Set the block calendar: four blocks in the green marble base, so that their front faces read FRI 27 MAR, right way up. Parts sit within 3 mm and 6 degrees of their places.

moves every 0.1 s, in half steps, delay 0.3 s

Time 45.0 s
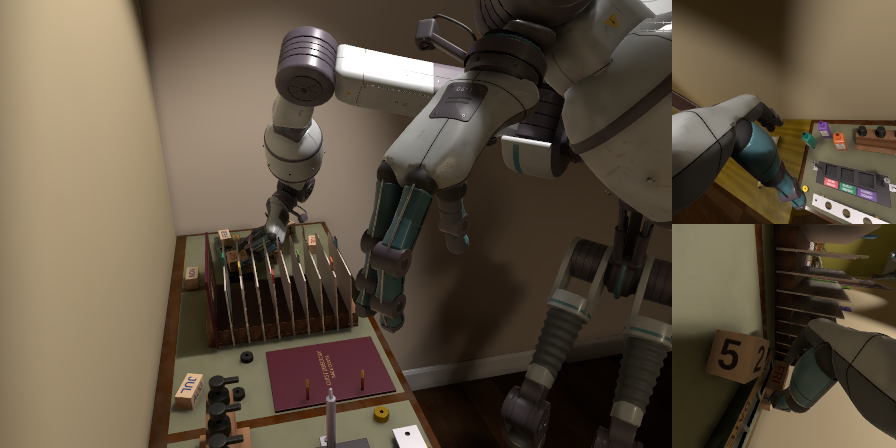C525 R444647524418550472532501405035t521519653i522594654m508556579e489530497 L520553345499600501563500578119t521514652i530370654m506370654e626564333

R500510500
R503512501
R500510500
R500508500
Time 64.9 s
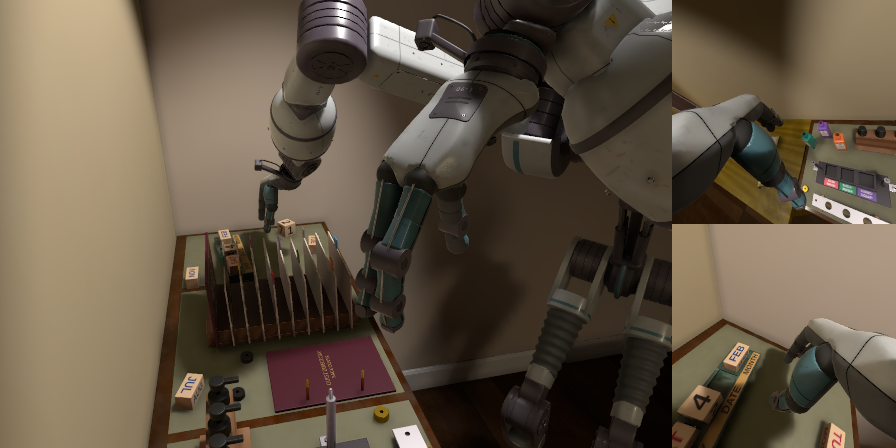C525 R456640565475597493476500597039t521517653i521599655m509555593e501514463 L521553345499600501563500578119t521514652i530370654m506370654e626564333

R525506533502564499500
R525508533501564497500
R523508532499564498500e492488576
R521508533499560498500e490500566
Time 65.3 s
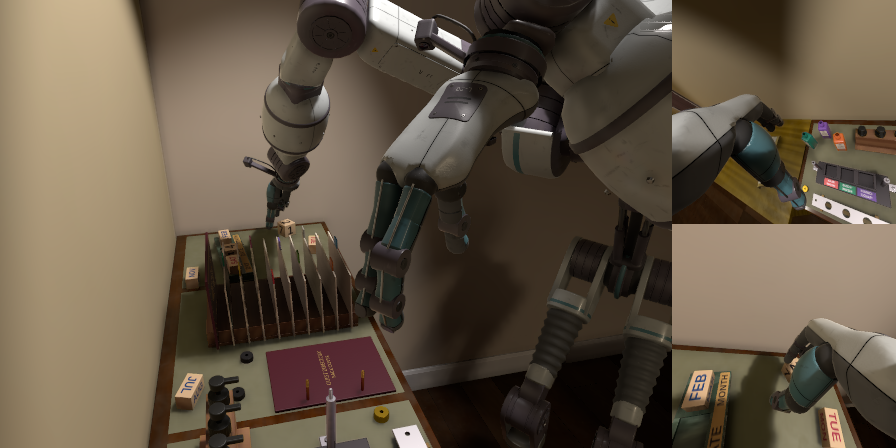C525 R461641573475597506520500598039t521517653i521599655m509555593e502504474 L520553345499600501563500577119t521514652i530370654m506370654e626564333

R520506531499556498500
R516506526499546498500
R511504519500534500500
R506504511500518500500
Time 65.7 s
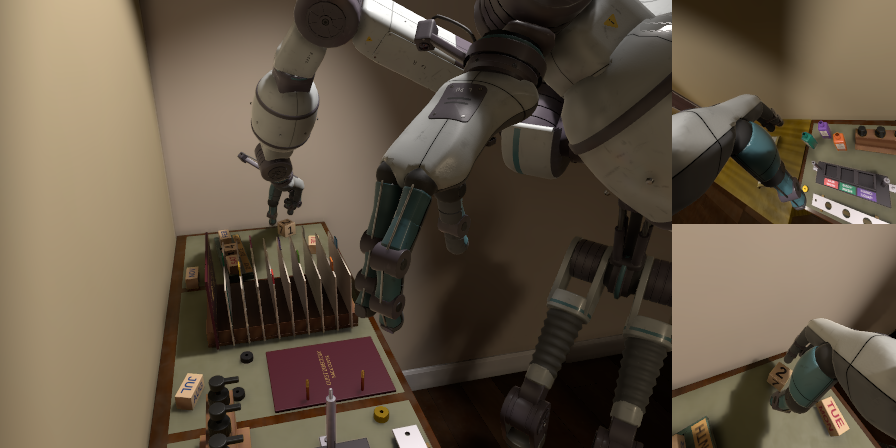C525 R466642580480597516560499580039t521517653i521599655m509555593e500502488 L520553345499600501563500578119t521514652i530370654m506370654e626565333

hold
hold
R498498501500500500500
R498500501t500503500i500498500
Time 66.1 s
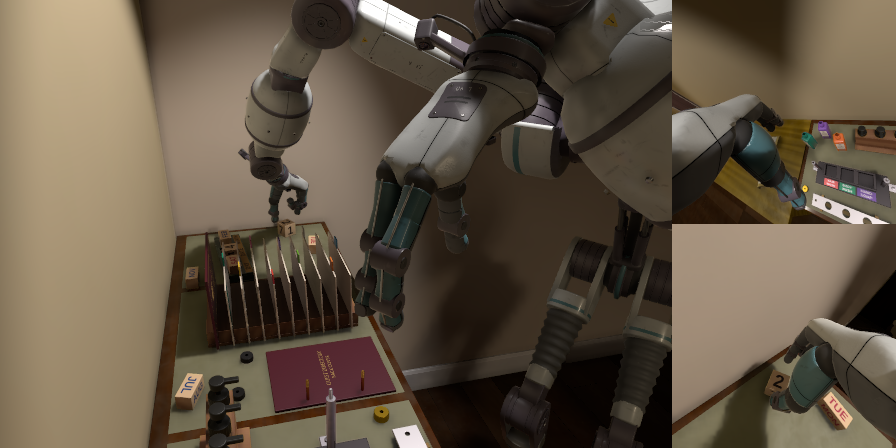C525 R469643583483597520575500566039t521517653i521599655m509555593e499503496 L520553345499600501563500578119t521514652i530370654m506370654e626565333

R500506500t500507500i500495500
R500512500i500495500
R500518500i500495500
R500522500t501504500i501494500
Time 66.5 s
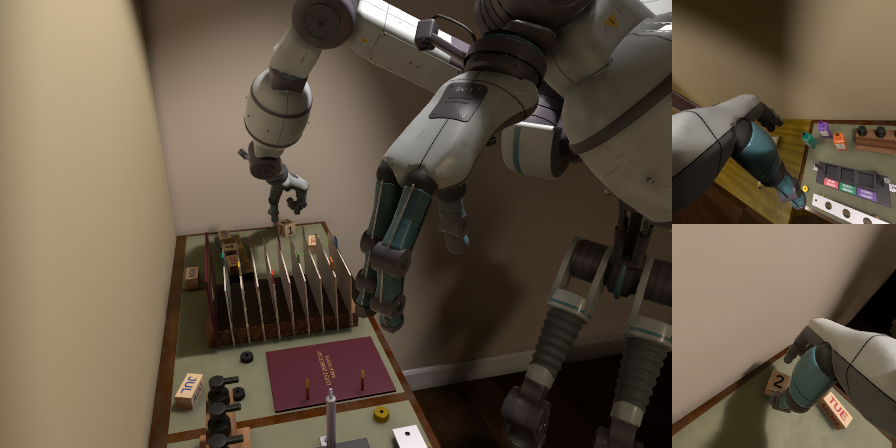C525 R468643583484597520575500566037t521519653i521598655m509555593e499503496 L520553345499600501563500578119t521514652i530370654m506370654e626565333

R500524500i501494500
R500522500t500504500i500494500
R500520500t500504500i501494500
R500518500t500504500i501494500
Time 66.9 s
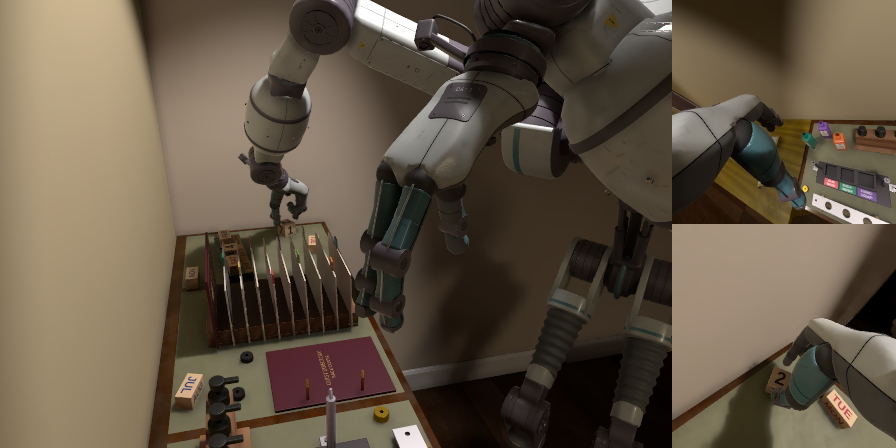C525 R468647583484597520575499566027t521525653i522591655m509555593e498506496 L520553345499600501563500578119t521514652i530370654m506370654e626565333

R500516500t500505500i500499500
R500512500t500503499i500497499
Rt500506498i500493498m500500497
Rt500507498i501491498m500499496
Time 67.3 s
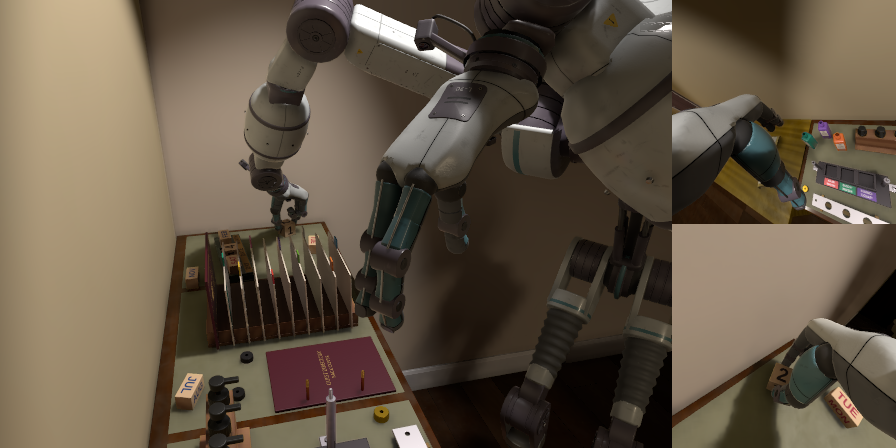C525 R468651583484597520575499566021t522528654i523585655m509555593e496509497 L520553345499600501563500578119t521514652i530370654m506370654e626565333

hold
Rm500500496
R500498500m500500496
R497480499500496500500m500500496
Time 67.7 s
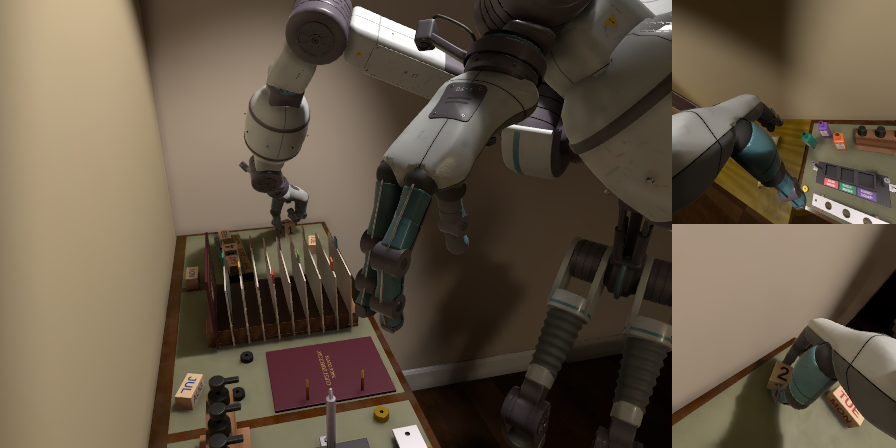C525 R468652583484597520575500566020t522529653i523584654m509554589e496510497 L520553345499600501563500578119t521514652i530370654m506370654e626565333

R494460496500488500500m500500496
R487452488500472500500
R482460481500456500500m500500496
R476472477502444499500
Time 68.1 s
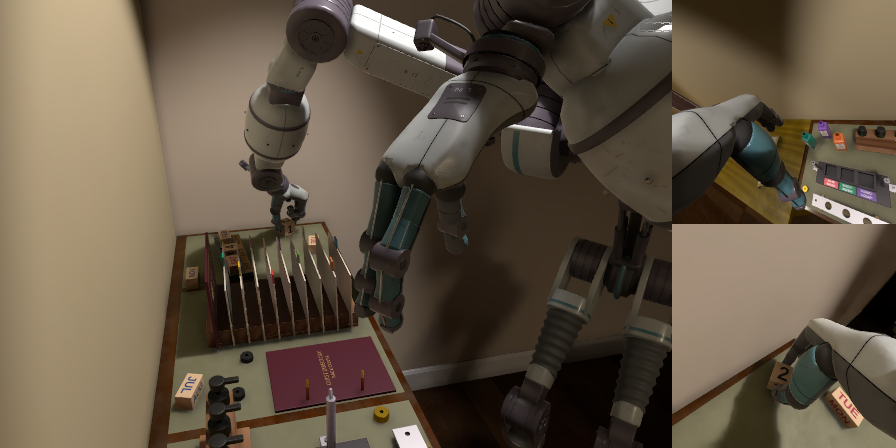C525 R468650583483597519574500567020t521529653i523584654m509554585e496509496 L520553345499600501563500578119t521514652i530370654m506370654e626565333

R474484476500440500500m500501497
R472490476500440500500
R473492478500440500500
R472492476501440502500
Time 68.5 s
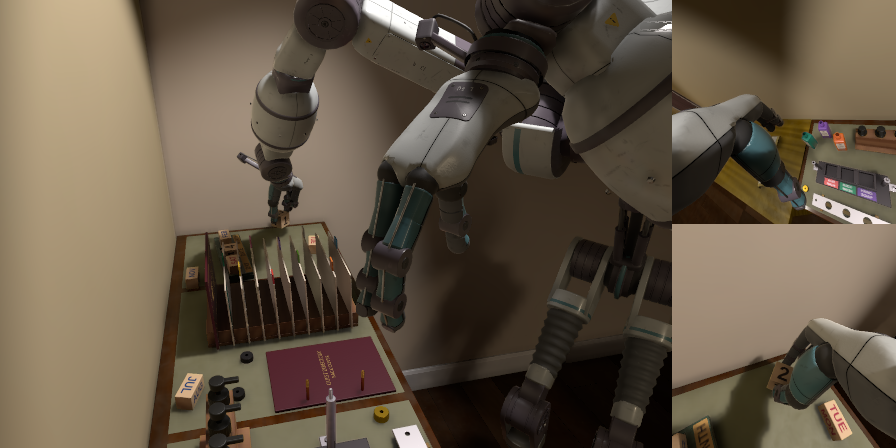C525 R464642579478597513549499587020t521529653i523584654m509554580e500502489 L521553345499600501563500578119t521514652i530370654m506370654e626564333

R472492476501440502500
R472492476501440502500
R470494477500438500500
R471496479500438500500
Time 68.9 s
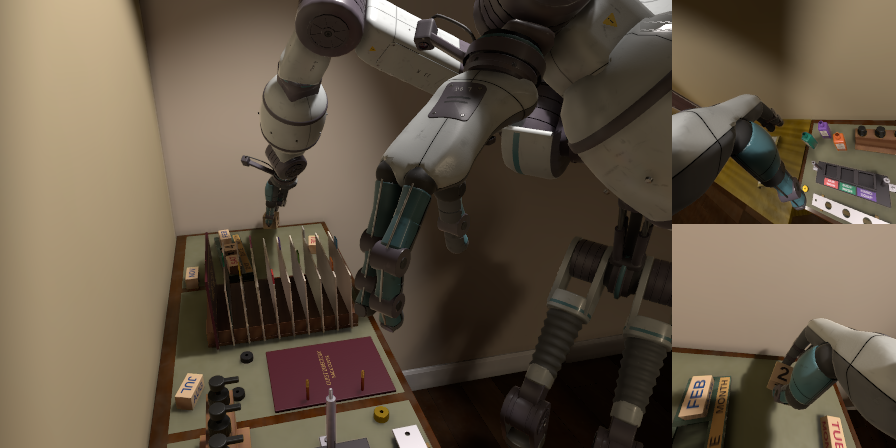C525 R458641574475597502508500600021t521529653i523584654m509555579e501504478 L520553345499600501563500578119t521514652i530370654m506370654e626564333

R470494477498438501500
R471494479499440503500
R471494479499440503500
R469494480499440503500
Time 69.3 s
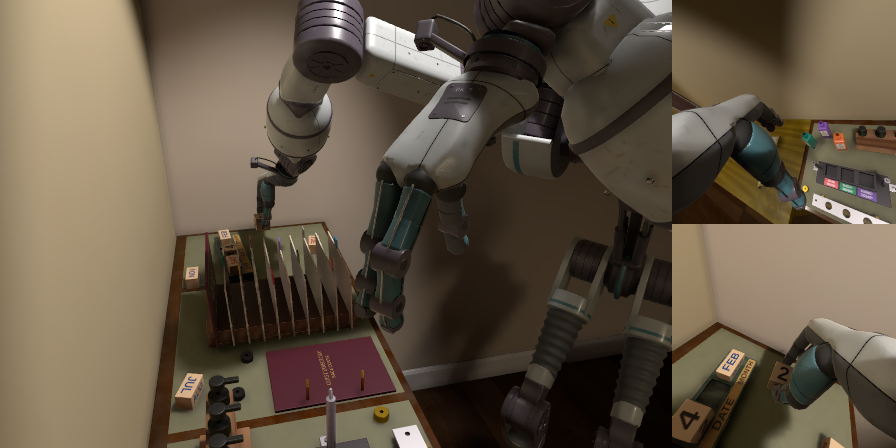C525 R452639568477597492466500594021t521529653i523584654m509555579e500514466 L520553345499600501563500578119t521514652i530370654m506370654e626564333

R466494478498440501500
R466494478498438501500
R468494478499438503500
R469494480499440503500e483512547
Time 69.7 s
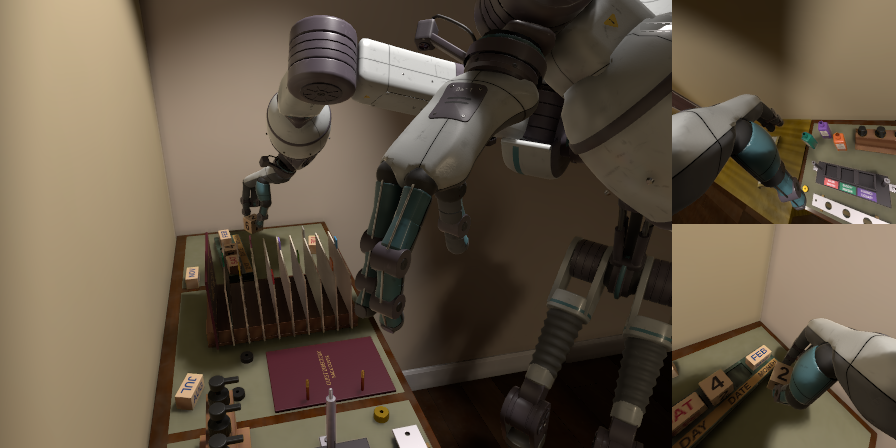C525 R446638563483597483430500571021t521529653i523584654m509555579e497524465 L520553345499600501563500578119t521514652i530370654m506370654e626565333

R466496478498440501500
R466496478498440501500
R466498477498438501500
R466500477498438501500
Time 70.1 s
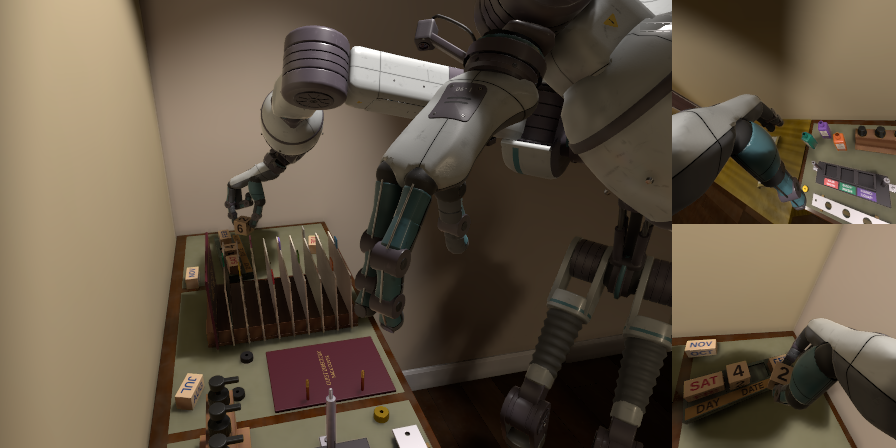C525 R440637558492597477407500536021t521529653i523584654m509555579e494528471 L520553345499600501563500578119t521514652i530370654m506370654e626565333

R467506476498442501500t502508499
R471518479498448501500
R478532481498458501500
R484538487498474501500
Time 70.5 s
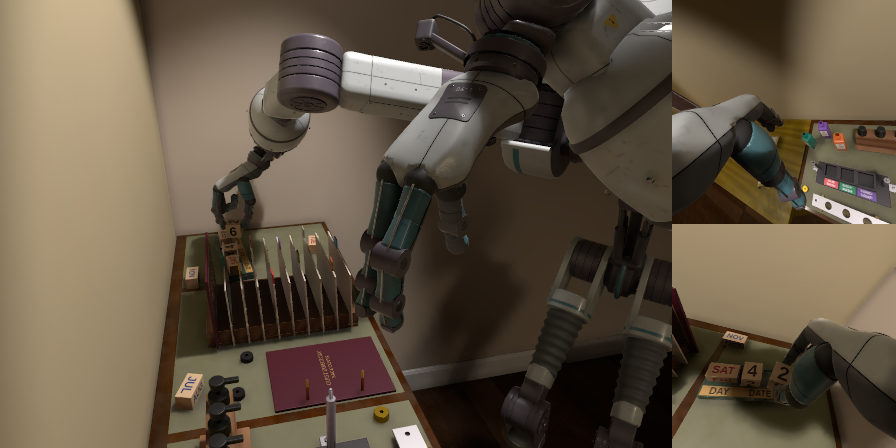C525 R434637553503597476400501493021t521529653i523584654m509555579e491531480 L520553345499600501563500578119t521514652i530370654m506370654e626564333

R493538494
R497522499499498503500
hold
hold
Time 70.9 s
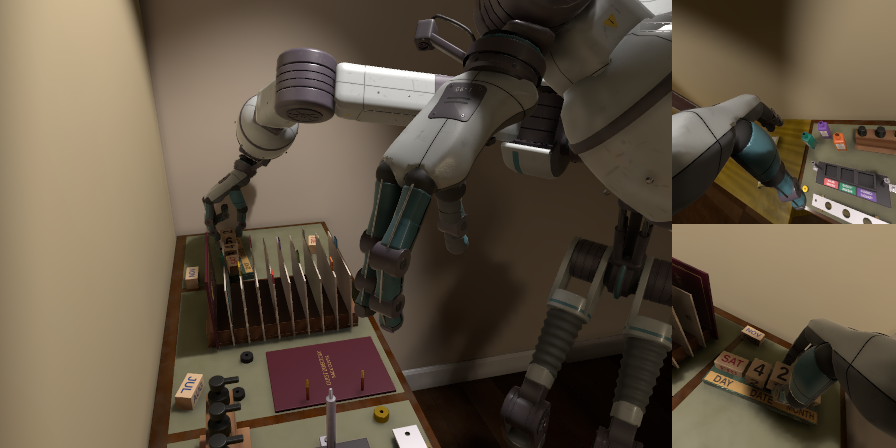C525 R430643549509597476405501468020t522529653i523584654m509555579e489537486 L520553345499600501563500578119t521514652i530370654m506370654e626564333

hold
R497502503
R495504504502498499500
R497506503
R498506501
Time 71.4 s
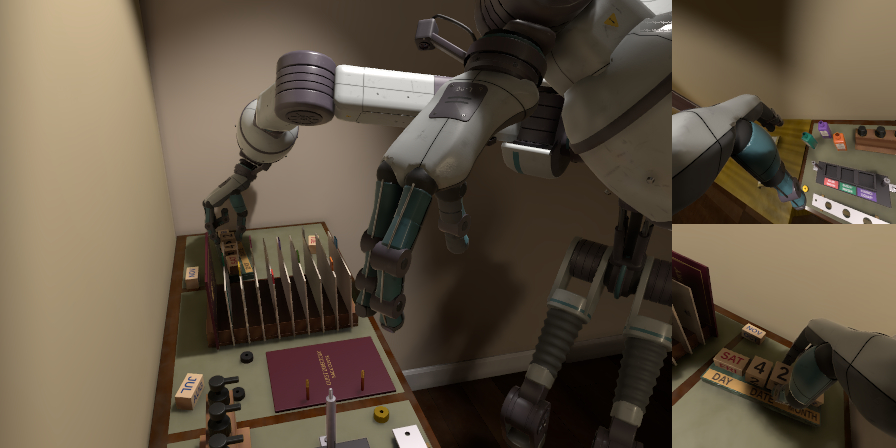C525 R430645549508597476405500468021t522529653i523584654m509555579e489539488 L520553345499600501563500578119t521514652i530370654m506370654e626564333

R500510500
R500512500
R502510499
R500508500t500507499
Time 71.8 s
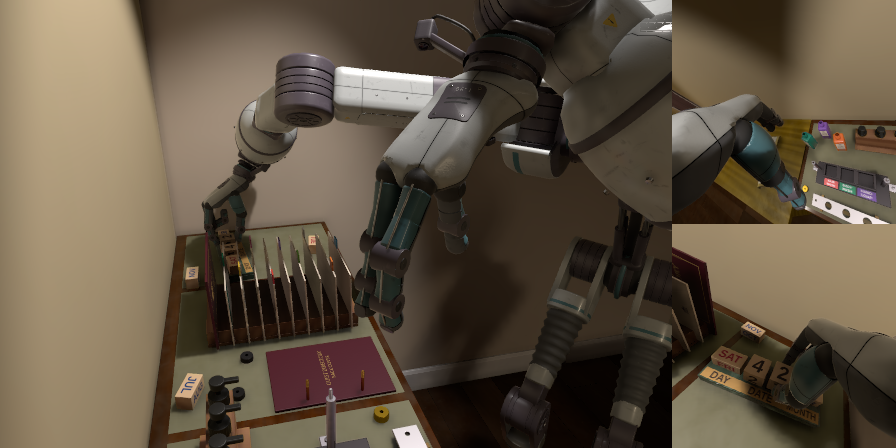C525 R430647550509597477406501467021t522529653i523584654m509555579e488540488 L520553345499600501563500578119t521514652i530370654m506370654e626564333

hold
hold
Rt500506499i501494499
Rt500502500i500498500
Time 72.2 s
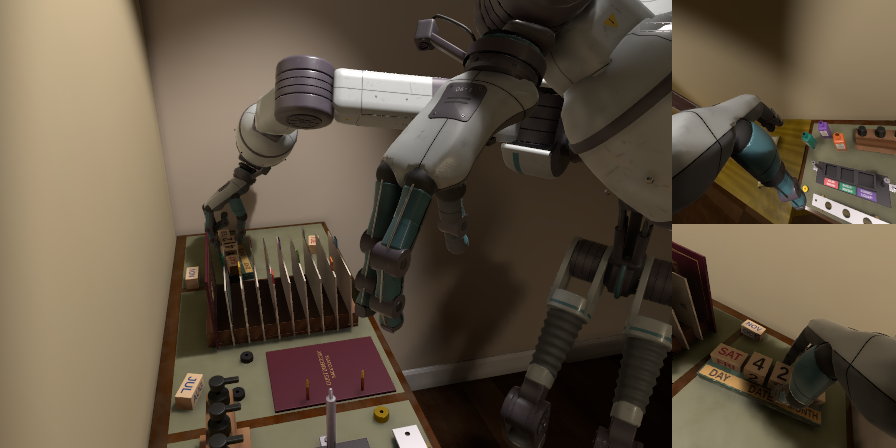C525 R430649550509597477406501467021t522529653i523584654m509555579e488541489 L520553345499600501563500578119t521514652i530370654m506370654e626564333

Rt500499500i500501500
hold
Rt500499500i500501500
Rt500499500i500501500
Rt500497500i499503500
Rt500494500i499507500m500499504
Rm500499508
Rt499497500m500498509
